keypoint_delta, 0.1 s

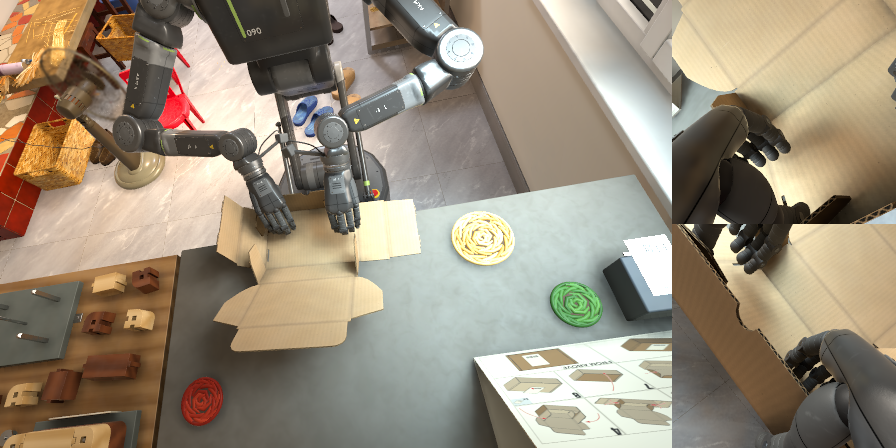R -275 790 458, 6 99 -12, 44 -13 -89, 63, tips 15 9 124, 21 85 125, 3 88 125, -12 80 122, -27 82 109. L -124 762 430, 0 100 0, -3 0 100, 52, tips 15 -14 124, 21 -80 125, 4 -81 125, -13 -81 122, -27 -83 110. Base. Camera 802, -15 87 47, 98 17 0

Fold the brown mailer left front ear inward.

R500506499499498503495504510t500500500i500499500m501495500r500500500l500500500 L497500501500500505501500496t502500500i500500500m500501501r500500500l500500500 B500500500
